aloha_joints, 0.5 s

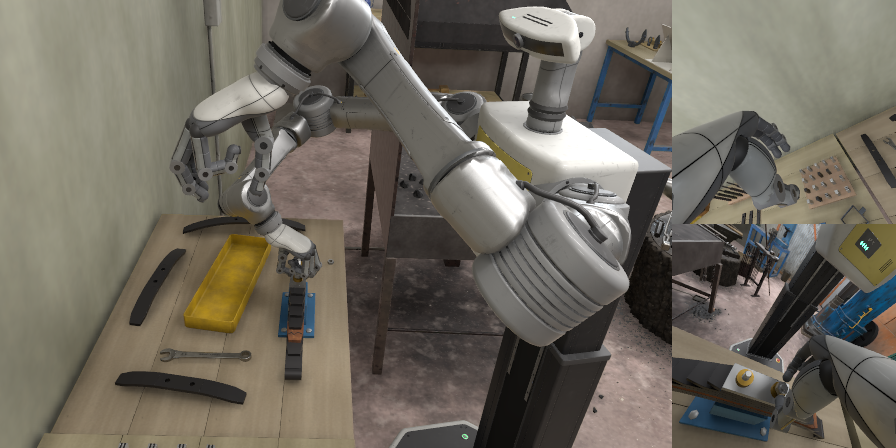R joints 66 56 -85 90 -62 81 63, 471 -199 149, 0 -1 -100, -92 40 0, 11, tips 17 31 122, 18 71 124, 7 47 80, -11 44 71. L joints 96 70 -51 111 85 -97 62, 621 234 623, 0 0 -100, -100 0 0, 49, tips 13 -18 134, 25 -83 135, 6 -83 135, -11 -44 71. Torso joints 814. Base. Camera 623 850 939, -19 -83 -52, -98 19 5
[1.681, 1.222, -0.894, 1.942, 1.485, -1.695, 1.087, 0.48, 0.013, -0.018, 0.134, 0.025, -0.083, 0.135, 0.006, -0.083, 0.135, -0.011, -0.044, 0.071, 1.152, 0.979, -1.488, 1.578, -1.091, 1.420, 1.092, 0.11, 0.017, 0.031, 0.122, 0.018, 0.071, 0.124, 0.007, 0.047, 0.080, -0.011, 0.044, 0.071, 0.814, 0.000, 0.000, 0.000]

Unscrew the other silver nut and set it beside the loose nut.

[1.681, 1.221, -0.895, 1.940, 1.484, -1.695, 1.086, 0.47, 0.013, -0.018, 0.134, 0.026, -0.083, 0.136, 0.006, -0.084, 0.135, -0.011, -0.044, 0.072, 0.997, 1.262, -1.445, 1.856, -1.120, 0.695, 1.987, 0.09, 0.017, 0.034, 0.122, 0.018, 0.068, 0.124, 0.007, 0.047, 0.081, -0.011, 0.044, 0.071, 0.814, 0.000, 0.000, 0.000]
